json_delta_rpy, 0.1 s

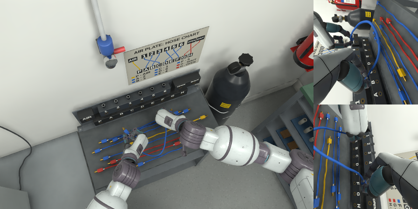R 722 -84 953, 47 -39 -79, 68 74 4, 1, tips 20 42 152, 25 71 154, 9 56 79. L 713 115 904, 78 21 -59, -30 95 -6, 1, tips 21 -41 153, 24 -70 154, 9 -55 79. Base. Camera 347 153 2059, 36 -17 -92, -37 -93 2

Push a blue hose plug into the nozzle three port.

{"right": {"position": {"x": -0.1, "y": 8.5, "z": 0.4}, "rotation": {"roll": 0.2, "pitch": -0.1, "yaw": 1.1}, "grip": 0.00}, "left": {"position": {"x": 8.1, "y": -2.3, "z": -11.3}, "rotation": {"roll": 0.4, "pitch": -0.3, "yaw": -1.6}, "grip": 0.00}}
